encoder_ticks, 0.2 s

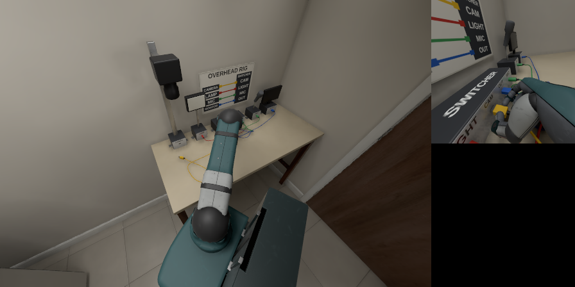R joints 71 62 85 -27 65, 335 -692 895, 70 -36 -61, -46 -89 0, 7, tips 18 31 107, 18 61 108, 6 45 62. Torso joints 677. Base. Head -59 47. Camera -19 105 1629, 36 -59 -73, -86 -52 0
2858,2749,3018,1737,2788,7,18,31,107,18,61,108,6,45,62,677,0,0,2048,1379,2579

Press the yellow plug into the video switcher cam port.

2856,2750,3014,1741,2788,0,20,52,96,22,42,96,6,45,63,677,0,0,2048,1379,2579
